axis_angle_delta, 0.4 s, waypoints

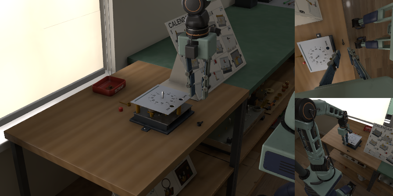R 355 32 131, -4 -7 -100, -100 -6 4, 30. Base. Camera -144 1004 671, 51 -72 -46, -82 -58 0

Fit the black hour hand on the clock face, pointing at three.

position: -0.3 -1.4 -4.1; rotation: 0.61 -0.47 -0.64 6.2
base: 0.0 0.0 0.0
